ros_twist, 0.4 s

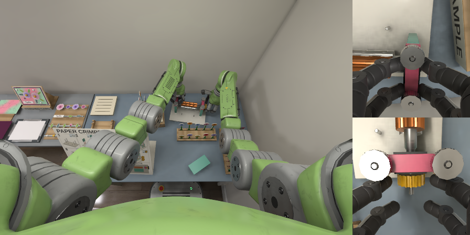R 584 -206 78, 2 15 -99, 99 -16 0, 43, tips 18 -30 147, 18 30 147, -18 23 146, -18 -23 147. L 618 -4 102, 0 -1 -100, 16 99 -1, 11, tips 19 14 146, 18 -13 146, -18 -13 146, -18 14 146. Base. Head 0 62. Camera 100 -1 850, 47 0 -88, 0 -100 0

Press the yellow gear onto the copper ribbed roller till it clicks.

right_twist: {linear: {x: -0.001, y: -0.002, z: 0.000}, angular: {x: 0.00, y: 0.00, z: 0.00}}
right_gripper: {position: 0.039}
right_thumb: {thumb_x: 0.000, thumb_y: 0.004, thumb_z: 0.000}
right_index: {index_x: 0.000, index_y: -0.004, index_z: 0.000}
right_middle: {middle_x: 0.000, middle_y: 0.000, middle_z: 0.000}
right_ring: {ring_x: 0.000, ring_y: 0.000, ring_z: 0.000}
left_twist: {linear: {x: 0.000, y: 0.000, z: 0.000}, angular: {x: 0.00, y: 0.00, z: 0.00}}
left_gripper: {position: 0.000}
left_thumb: {thumb_x: 0.000, thumb_y: 0.000, thumb_z: 0.000}
left_index: {index_x: 0.000, index_y: 0.000, index_z: 0.000}
left_middle: {middle_x: 0.000, middle_y: 0.000, middle_z: 0.000}
left_ring: {ring_x: 0.000, ring_y: 0.000, ring_z: 0.000}
cmd_vel: {linear: {x: 0.000, y: 0.000}, angular: {z: 0.000}}
head: {pan: 0.00, tilt: 0.00}
